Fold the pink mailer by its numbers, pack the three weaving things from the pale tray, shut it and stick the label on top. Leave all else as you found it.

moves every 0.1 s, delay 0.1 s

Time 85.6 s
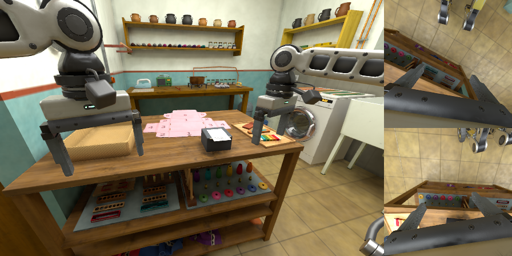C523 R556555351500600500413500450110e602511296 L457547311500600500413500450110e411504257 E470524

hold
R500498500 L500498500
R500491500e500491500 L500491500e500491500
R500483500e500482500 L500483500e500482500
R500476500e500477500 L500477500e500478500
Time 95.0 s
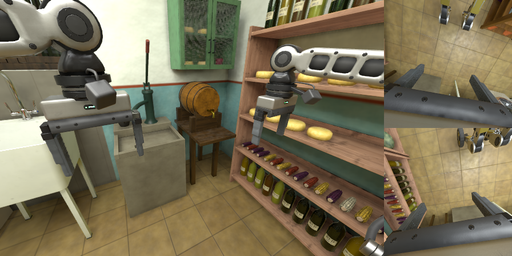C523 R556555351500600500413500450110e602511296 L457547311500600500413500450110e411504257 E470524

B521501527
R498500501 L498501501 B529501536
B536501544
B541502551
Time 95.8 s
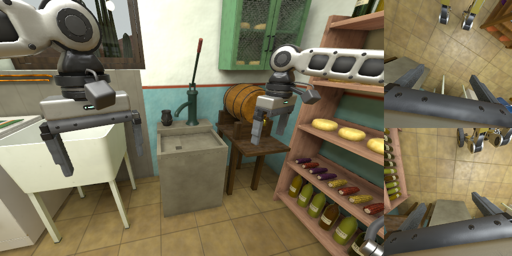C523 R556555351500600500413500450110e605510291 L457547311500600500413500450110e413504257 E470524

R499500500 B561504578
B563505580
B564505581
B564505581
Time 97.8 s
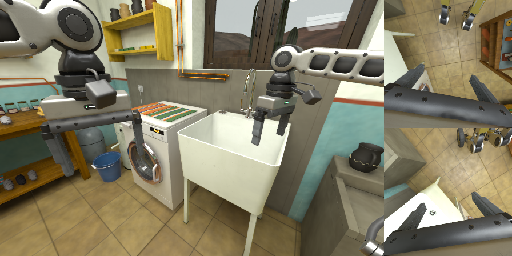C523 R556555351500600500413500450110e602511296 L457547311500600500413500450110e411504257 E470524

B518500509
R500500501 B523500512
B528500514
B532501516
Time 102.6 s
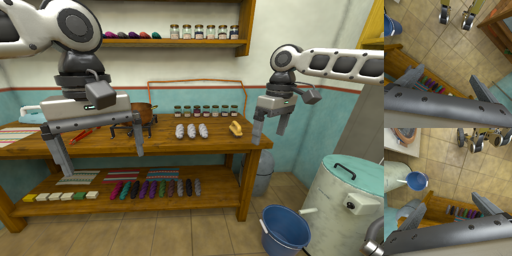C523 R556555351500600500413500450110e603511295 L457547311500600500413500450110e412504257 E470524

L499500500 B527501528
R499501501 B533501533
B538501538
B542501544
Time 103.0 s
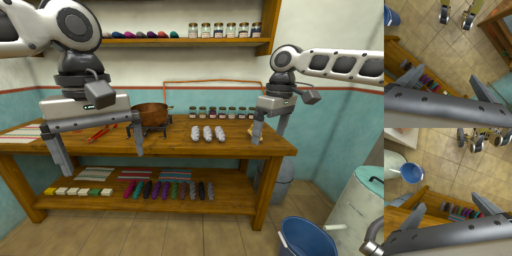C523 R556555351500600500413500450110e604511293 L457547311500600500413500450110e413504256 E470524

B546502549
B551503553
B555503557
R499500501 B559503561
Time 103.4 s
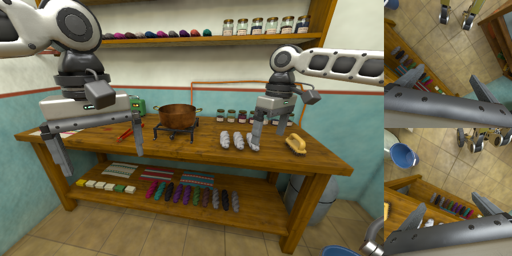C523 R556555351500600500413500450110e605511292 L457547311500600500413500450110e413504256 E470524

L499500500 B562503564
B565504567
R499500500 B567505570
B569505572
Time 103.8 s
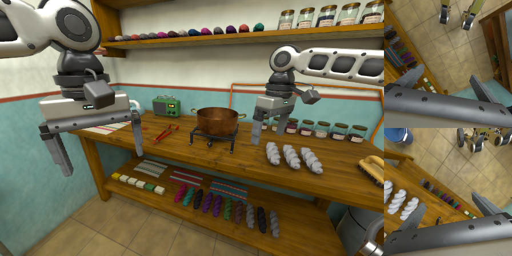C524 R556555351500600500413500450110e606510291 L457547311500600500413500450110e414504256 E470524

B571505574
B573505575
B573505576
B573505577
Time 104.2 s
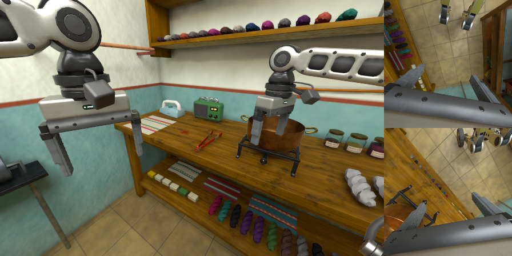C524 R556555351500600500413500450110e606510290 L457547311500600500413500450110e414504256 E470524

B574505577
B574505576
B573505575
B571505574
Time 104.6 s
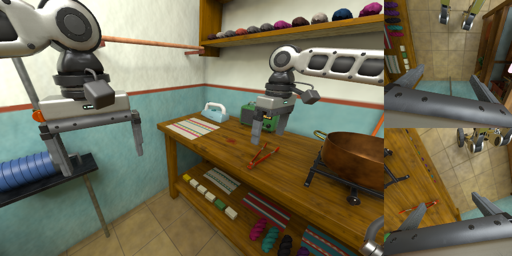C524 R556555351500600500413500450110e606510290 L457547311500600500413500450110e414504256 E470524

B569505572
B567505570
B565504568
B562504565
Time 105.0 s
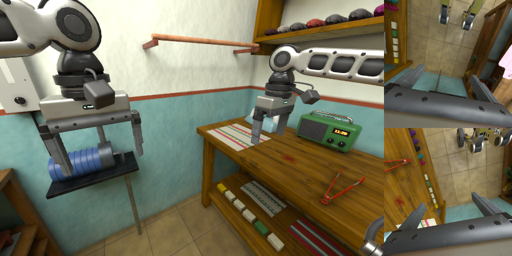C524 R556555351500600500413500450110e606510291 L457547311500600500413500450110e414504256 E470524

B558503561
B554503556
B550502552
B547502548
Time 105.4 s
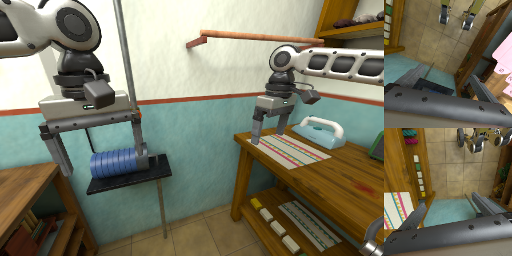C524 R556555351500600500413500450110e605510292 L457547311500600500413500450110e413504256 E470524

B542502544
B537501539
B532501533
R501500499 B527501528
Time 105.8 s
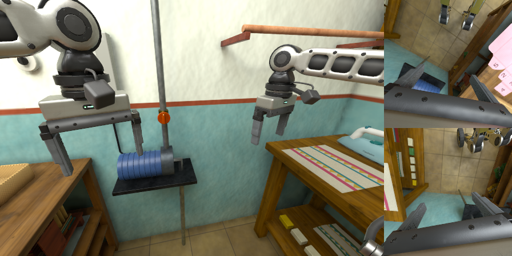C524 R556555351500600500413500450110e604510294 L457547311500600500413500450110e413504256 E470524

R501500499 L501500500 B521500522
B516500517
R502500499 B510500511
B505500505
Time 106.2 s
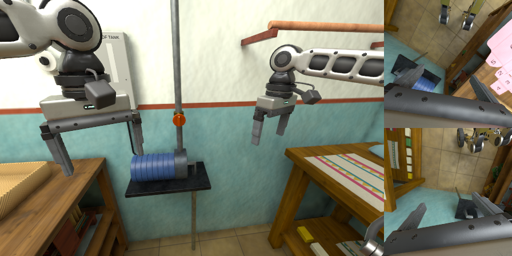C524 R556555351500600500413500450110e603511295 L457547311500600500413500450110e412504257 E470524

B502500504
B502500511
B503500523
B505500533
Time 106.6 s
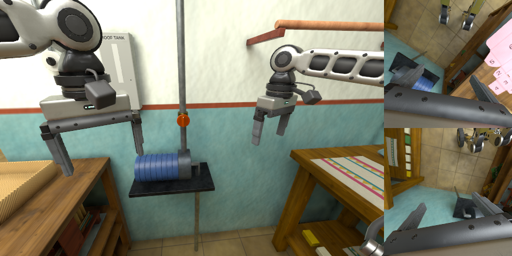C523 R556555351500600500413500450110e603511295 L457547311500600500413500450110e412504258 E470524

R499499501 B507500542
B509500551
R499500500 L499500500 B510501559
R499500500 B511501565
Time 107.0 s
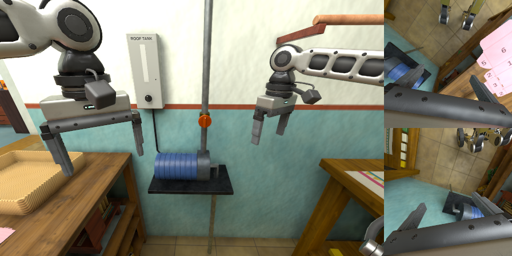C523 R556555351500600500413500450110e602511296 L457547311500600500413500450110e411504257 E470524

R499500500 L499500499 B512501571
B513501575
B513501578
R499500500 B513501579
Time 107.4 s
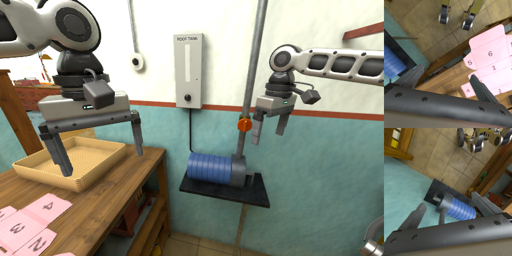C524 R556555351500600500413500450110e602510296 L457547311500600500413500450110e411504257 E470524

B513501580
B513501579
B513501576
B512500572
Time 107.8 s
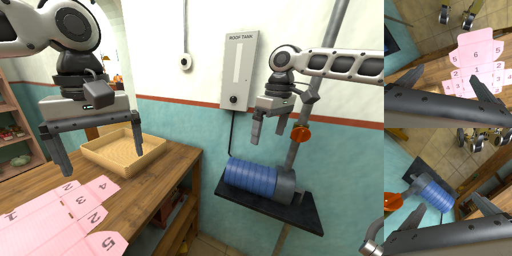C524 R556555351500600500413500450110e604510293 L457547311500600500413500450110e412504259 E470524

B511500567
B510501561
R501500499 B509501554
L500500500 B508500546
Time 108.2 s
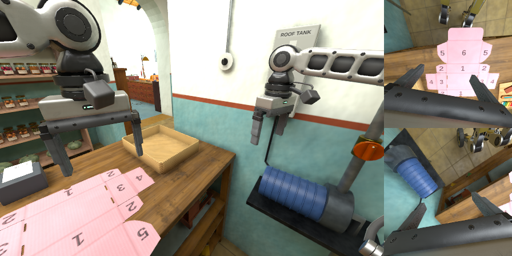C524 R556555351500600500413500450110e604510294 L457547311500600500413500450110e412504258 E470524

B506500537
R501500500 B504500527
B503500516
L501500500 B501500506
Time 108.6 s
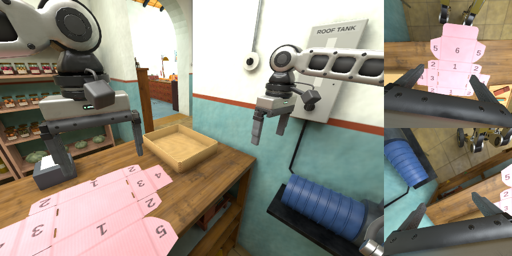C523 R556555351500600500413500450110e603511296 L457547311500600500413500450110e412504257 E470524

R501500500
L501500500
hold
hold
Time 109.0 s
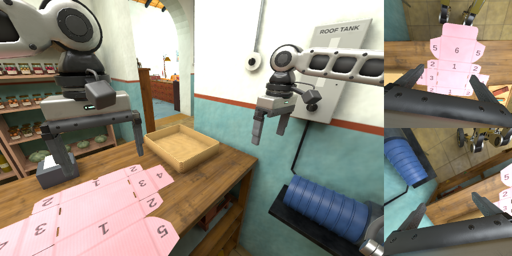C523 R556555351500600500413500450110e602511296 L457547311500600500413500450110e411504257 E470524

E502501
E519512
E548531
E579551
E597563
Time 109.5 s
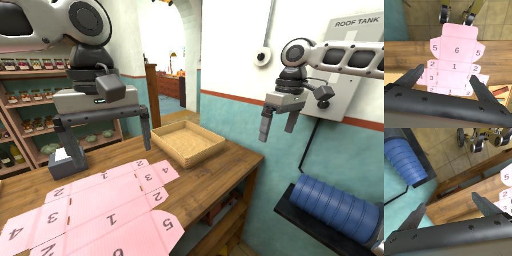C526 R565554346500600500410500456110e607510289 L463546314500600500410500456110e413503263 E474526

E595562
E572547
hold
hold
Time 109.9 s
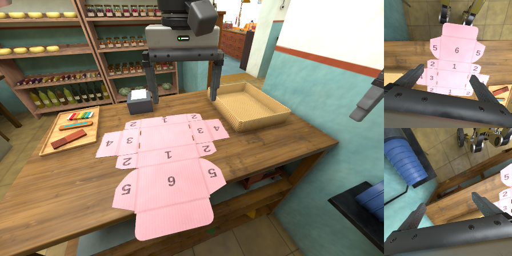C541 R604549313500600500400500494110e621505244 L497541322500600500400500494110e432498294 E496541

hold
hold
hold
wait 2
B496500500
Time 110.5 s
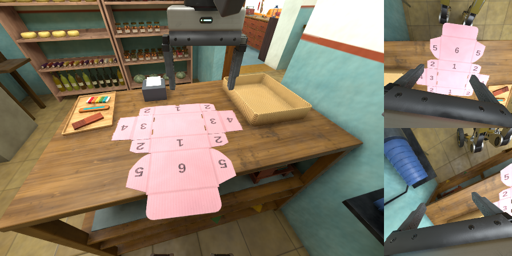C543 R609548307500600500400500500110e621504236 L503541322500600500400500500110e436497298 E500543

B487500500
B480500500
B482500500
hold
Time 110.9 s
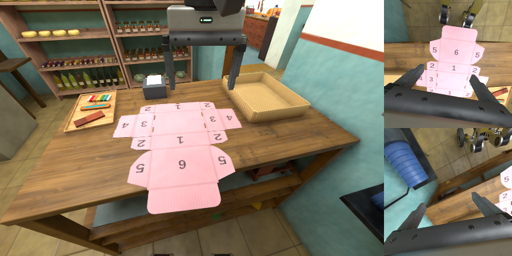C543 R609548307500600500400500500110e621504236 L503541322500600500400500500110e436497298 E500543

hold
hold
hold
hold
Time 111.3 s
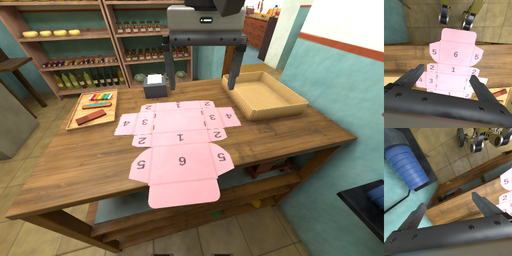C543 R609549306500600500400500500110e621504236 L503541322500600500400500500110e436497298 E500543

hold
hold
L500500501
L502501503501501499500
L504504506503503498500
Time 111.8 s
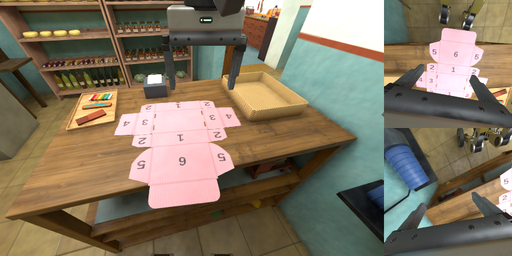C543 R609548307500600500400500500110e621504236 L503541323500600500400500500110e436498298 E500543

L506506510504505496500
L508507515506507495500
L510508519508509494500
L512509522510511493500
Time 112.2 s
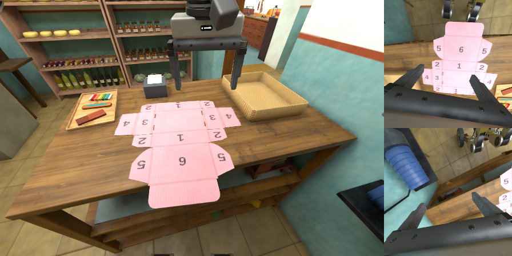C543 R609548307500600500400500500110e621504236 L506543328507600507401506509110e436499299 E500543

L514509525512513492500
L516510528514516492500
L518509531517518492500
L520507533520519492500e495519507
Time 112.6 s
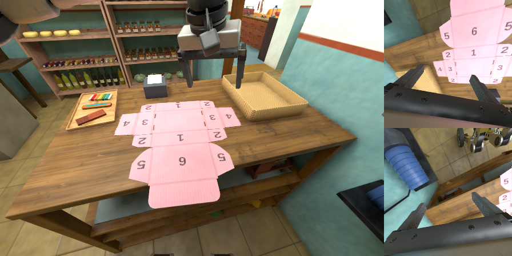C543 R609548307500600500400500500110e621504236 L513548339521595523406513532110e434504301 E500543

L520504534522520492500e494522508
L520501534525522493500e493522507
L520496534529523495500e493520505
L517490534532522497500e492520504
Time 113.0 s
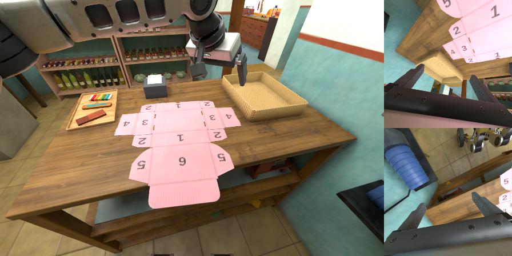C543 R609549307500600500400500500110e621504236 L520549352539583541420508560110e432513305 E500543

L513484532535521498500e490518503
L509477530538520501500e488516501
L505471527541519504500e488513500
L501466522542518506500e487510499
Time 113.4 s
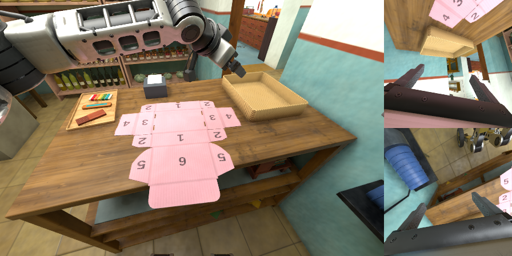C543 R609548307500600500400500500110e621504236 L527541368559550563446466577110e429521306 E500543

L499464516544517508500e486508498
L498464508546516511500e486510498
L498468500547516514500
L499472493548516516500
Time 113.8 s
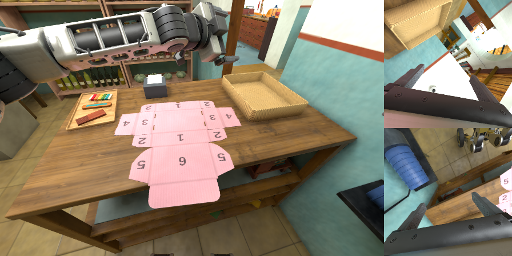C543 R609548307500600500400500500110e621504236 L526526373572515568472416547110e423525305 E500543

L500480486548515518500
L500489480548515520500
L499497475548516522500
L498508472548516524500
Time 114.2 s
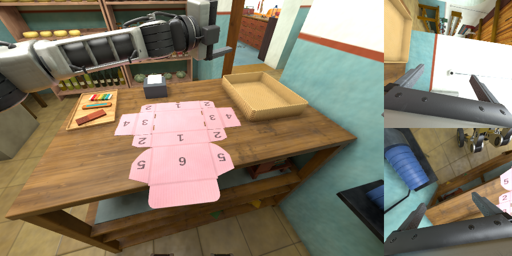C543 R609549307500600500400500500110e621504236 L526519366586493551504402480110e417528304 E500543

L497519470547516525500
L494529471546516526500
L491538473544517527500e488510495
L486546476542517528500e487511494
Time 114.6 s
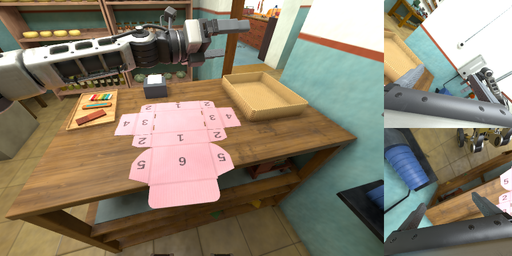C543 R609549307500600500400500500110e621504236 L524528354597501525522445420110e411531301 E500543

L480551480540518528500e488508494
L475554484537518529500e488507494
L470557489534518530500e489506494
L464557494531518530500e489504494
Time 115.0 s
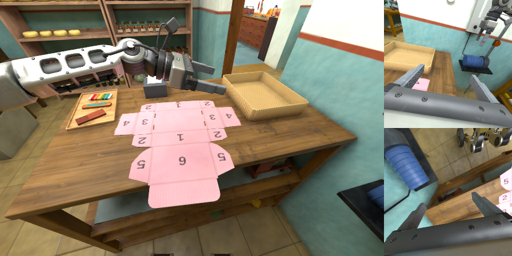C543 R609548307500600500400500500110e621504236 L515550345594533509508507401110e405535299 E500543

Re501501500 L459555498528518530500e490505494
Re501500501 L454551501525518530500e491505494
L451547504522517530500e492505494
L450542506519516529500e492504494
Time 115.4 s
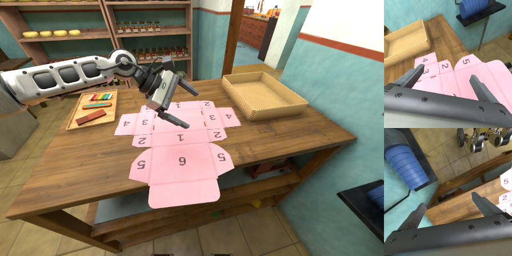C543 R609548307500600500400500500110e621505236 L499571345576564507475540412110e401537296 E500543

L449536507516514528500e492502494
L449531507513513527500e492502494
L451525507511512525500e494504495
L453520507509511523500e493503494
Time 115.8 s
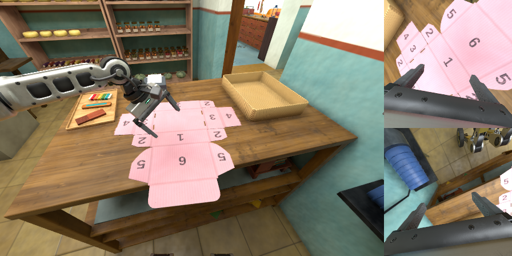C543 R609548307500600500400500500110e621504236 L474588348542590514436540435110e397538293 E500543

L456515506507509521500e494500495
L460512505505508519500e495501496
L465508505504506517500e497503497
L469506504504505515500e497503497
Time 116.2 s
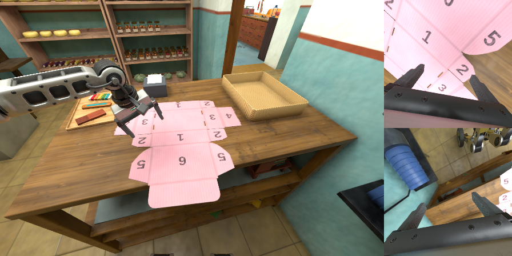C543 R609548307500600500400500500110e621504236 L455594350516597519418523448110e394539291 E500543

L475504503503504512500e497501497
L481503502501503510500e498502498
L487501501501502507500
L492500500501501504500
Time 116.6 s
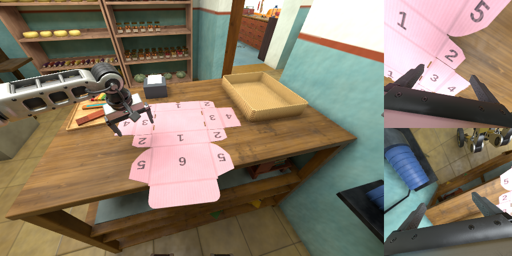C543 R609549307500600500400500500110e622505236 L445597351500598522412511453110e393541290 E500543

L496500500500501502500
hold
hold
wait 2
R501503501500499500500
